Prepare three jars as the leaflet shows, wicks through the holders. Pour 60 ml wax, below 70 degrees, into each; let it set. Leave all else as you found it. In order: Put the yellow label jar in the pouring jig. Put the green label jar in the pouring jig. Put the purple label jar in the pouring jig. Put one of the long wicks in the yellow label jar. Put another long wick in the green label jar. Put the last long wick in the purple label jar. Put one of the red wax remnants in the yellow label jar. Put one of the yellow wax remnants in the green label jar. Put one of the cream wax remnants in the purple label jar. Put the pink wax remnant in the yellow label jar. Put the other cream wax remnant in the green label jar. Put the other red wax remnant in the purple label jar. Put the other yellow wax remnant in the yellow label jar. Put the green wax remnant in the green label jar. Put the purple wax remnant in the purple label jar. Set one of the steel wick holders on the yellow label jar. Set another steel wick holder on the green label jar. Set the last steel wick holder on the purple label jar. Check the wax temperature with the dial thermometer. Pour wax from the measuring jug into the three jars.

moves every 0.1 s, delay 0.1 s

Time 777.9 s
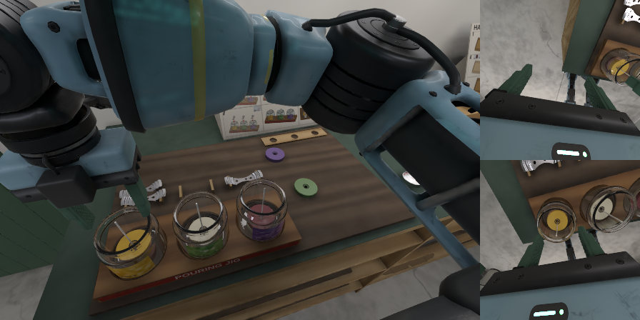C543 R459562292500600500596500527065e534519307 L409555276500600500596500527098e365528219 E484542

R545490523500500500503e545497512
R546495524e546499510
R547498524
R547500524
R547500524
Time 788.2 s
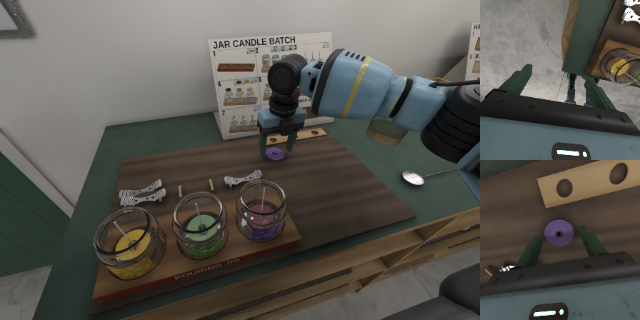C542 R530590361500600500596500528071e590535314 L412550274500600500596500528098e368524217 E484542

hold
hold
R500500499500500500471
hold
hold
hold
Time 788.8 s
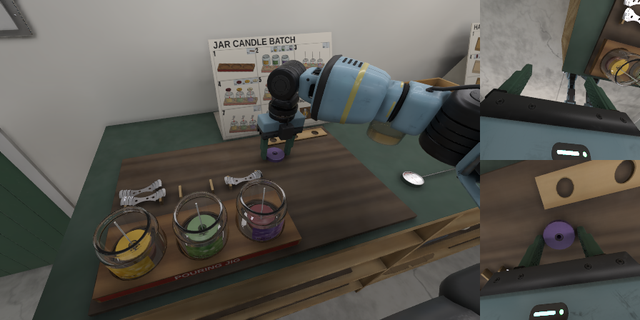C542 R529592361500600500596500528056e590537314 L412550274500600500596500528098e368524217 E484542

hold
hold
R500488500
R499476497e499486500
R494468485
R490468472
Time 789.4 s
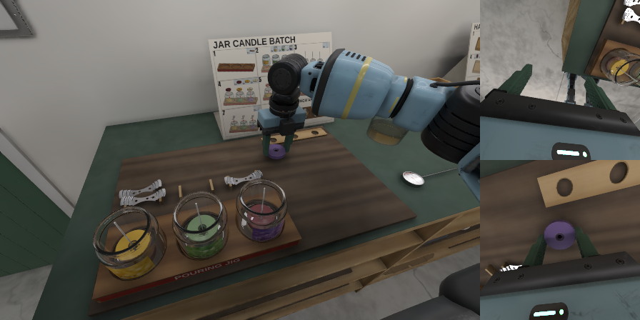C542 R529587361500600500596500528053e590534314 L412550274500600500596500528098e368524217 E484542

R487471464
R486474461
R484476459e500486497
R484476459e498484498
R484476458499500500500
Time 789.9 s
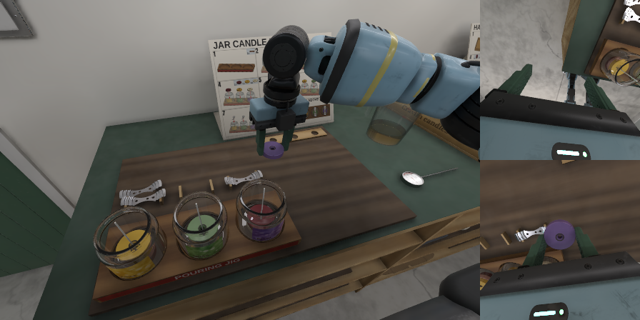C543 R520577343500600501596500527053e590531313 L410555276500600500596500527098e365528219 E484542

R485476458
R485476459
R485477461
R488481468
R491486477
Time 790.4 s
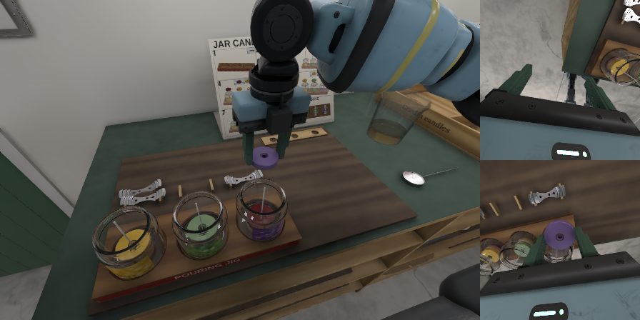C542 R515559320500600500596500528053e589519312 L412550274500600500596500528098e368524217 E484542

R495494488
R498498496
hold
hold
R502501490e502495498
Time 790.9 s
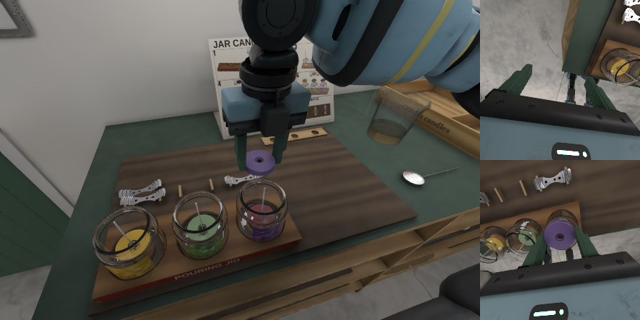C542 R513555314500600500596500528053e587516311 L412550274500600500596500528098e368524217 E484542

R504502481
R505502477
R505504480
R503506488
R501509496
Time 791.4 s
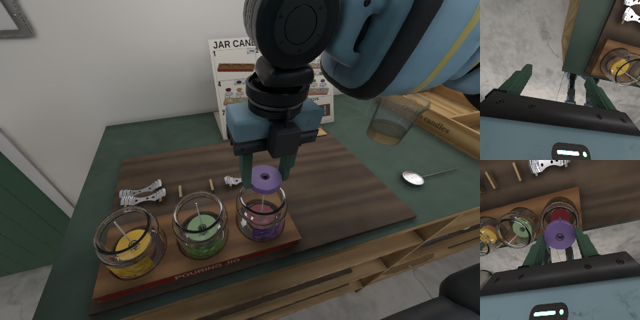C542 R515557305500600500596500528053e589515311 L412550274500600500596500528098e368524217 E484542

R500511500
R500512500
R500515500
R500518500
R500513500
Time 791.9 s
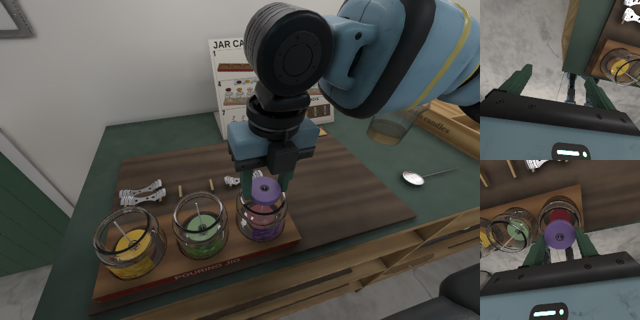C542 R515564304500600500596500528053e590519311 L412550274500600500596500528098e368524217 E484542

hold
hold
hold
R500500500500500500512
hold
hold
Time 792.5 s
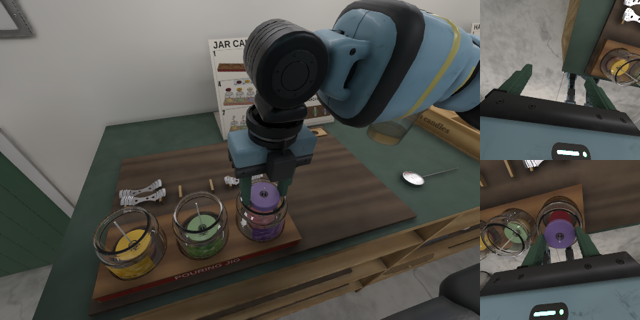C542 R515566304500600500596500528063e590520312 L412550274500600500596500528098e368524217 E484542

hold
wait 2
R500488500 L506506511500499500500
R503475501 L512512523500498500503
R516471505 L518518534500498500500
R532474510500500500503e529490487 L522521541500497500500
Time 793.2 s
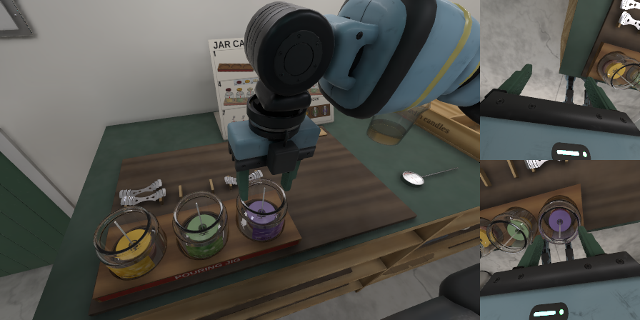C542 R515561305500600500596500528065e590518311 L415553279500600500596500529101e369524222 E484542

R542481512 L524523543500497500500
R546487513 L524523543501497500504e519501537
R547491513 L523523543501497500500
R548492513 L522523544501497500500
R549495513 L523523543501497500500
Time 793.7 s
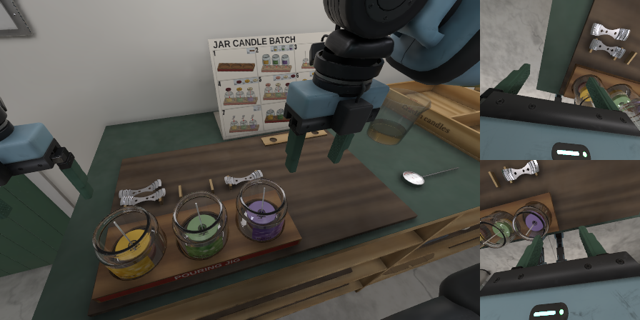C542 R536551311500600500596500528068e610518303 L427565301500600500594500534105e379525242 E484542

R549497514500500499503 L523523543501497500504
R548498514e531509476 L523522543
R546499513e528509476 L522523542500498500500
R538500510e522509480 L517522532501498500500
R527500508e514505486 L510519520501498500500
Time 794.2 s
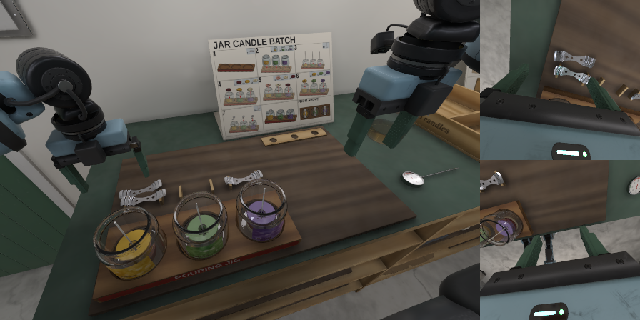C542 R562550318500600500596500528071e627524291 L439577324500600499592501539109e395530261 E484542

R514499504e507503493 L503510510
Re502501498 L501504503
hold
hold
L502507498
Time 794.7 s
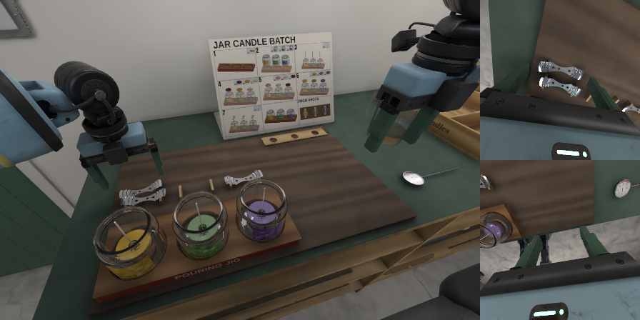C542 R569550320500600500596500528071e631525287 L442583330500600500592500540109e399533265 E484542

L505516497500499499500
L504520498
L501519499500500500500
L500511500
L500504500
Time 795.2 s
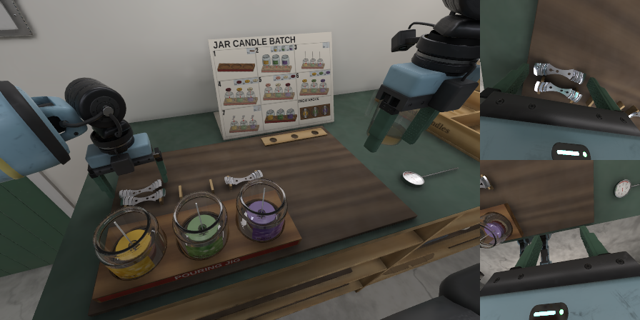C542 R569550320500600500596500528071e631525287 L443590329500600500591500541109e399536265 E484542

hold
L500500500500500500475
hold
hold
hold
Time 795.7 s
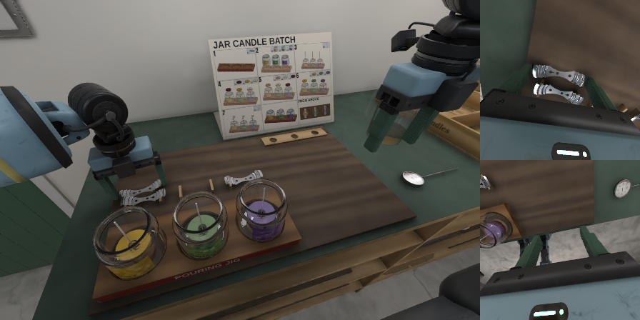C542 R569550320500600500596500528071e631525287 L443591329500600500591500541096e399537265 E484542

hold
hold
L500486499500499500500
L500471497500497500500
L502458491500490500500
L503453483500483500500
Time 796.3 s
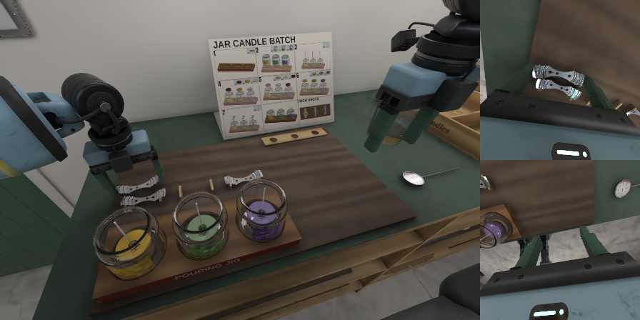C542 R569550320500600500596500528071e631525287 L443585328500600500590500543095e398534264 E484542

L503451478500479500500
L503454476500477500500e492473488
L503462475499475500500
L503471474499474500500
L504483474499474500500
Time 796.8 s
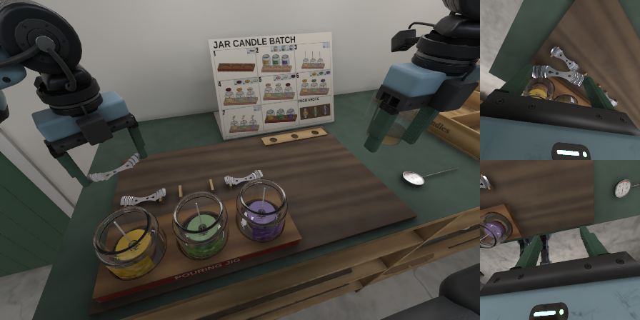C542 R569550320500600500596500528071e631525287 L445561317500600501567499574095e395521259 E484542

L504491474500474500500
L504498474500474500500
L504499473500473500500
L504500473499473500500e491493488
L504500474499474500500e491491487
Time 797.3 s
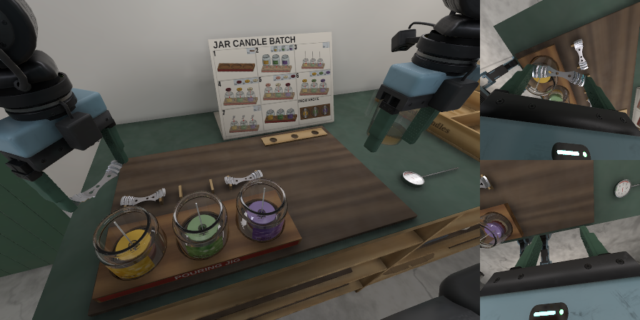C542 R569550320500600500596500528071e631525287 L447556303500600501525499597095e389517253 E484542

L504500474500474500500
L503500475500475500500
L503500479500479499500
L502500484500484499500
L501500492499491500500
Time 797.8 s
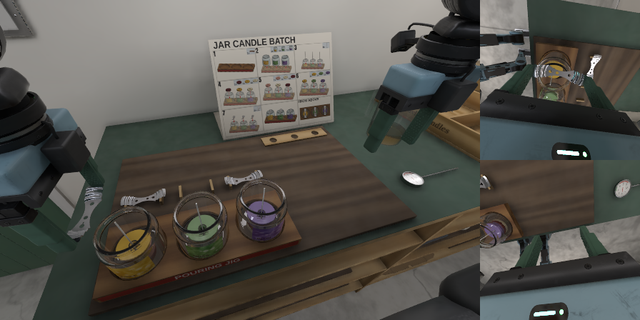C542 R569550320500600500596500528071e631525287 L449556290500600501479499598095e385514247 E484542

hold
L501500500
hold
R500500500 L501500500
L508499503
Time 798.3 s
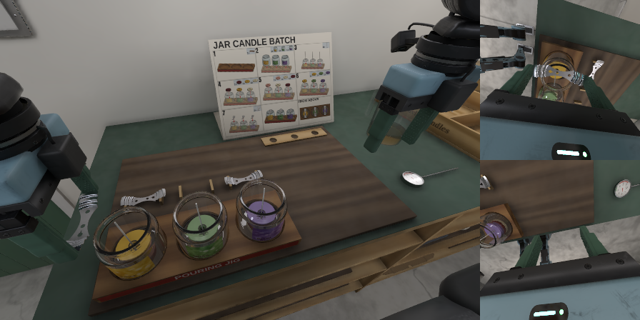C542 R569550320500600500596500528071e631525287 L449556287500600500472500596095e385514246 E484542

L516498505
L520498506
L519498506
L511498504
L504499501
